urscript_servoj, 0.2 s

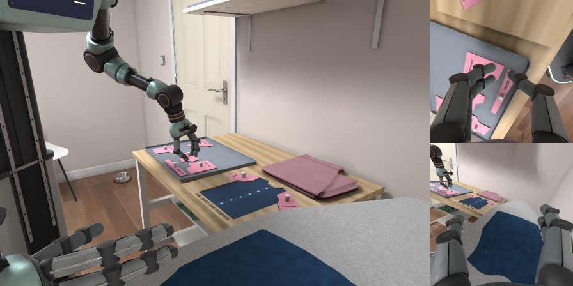R joints -7 37 67 -48 79 138, 426 -309 255, 42 90 -7, 87 -39 29, 126, tips 0 -75 146, 12 74 147, -12 74 147. L joints -39 31 111 12 -61 78, 252 402 94, 20 18 -96, -47 -84 -25, 20, tips 0 19 145, 12 -18 147, -12 -18 146. Torso joints 917. Base. Camera 606 -556 457, -24 92 -30, 97 25 -1
servoj([-0.1282, 0.6410, 1.1661, -0.8416, 1.3841, 2.4047]) # right
rq_move(0) # right
set_thumb([0.000, -0.075, 0.146]) # right
set_index([0.012, 0.074, 0.147]) # right
set_middle([-0.012, 0.074, 0.147]) # right
servoj([-0.6794, 0.5495, 1.9373, 0.2009, -1.0616, 1.3568]) # left
rq_move(214) # left
set_thumb([0.000, 0.019, 0.145]) # left
set_index([0.012, -0.018, 0.147]) # left
set_middle([-0.012, -0.018, 0.146]) # left
set_torso([0.917])
set_base([0.000, 0.000, 0.0000])

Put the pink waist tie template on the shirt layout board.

servoj([-0.1288, 0.6414, 1.1671, -0.8417, 1.3829, 2.4050]) # right
servoj([-0.7775, 0.7563, 1.9134, 0.4305, -1.0133, 1.4598]) # left
set_thumb([0.000, 0.019, 0.146]) # left
set_base([0.000, 0.000, 0.0001])
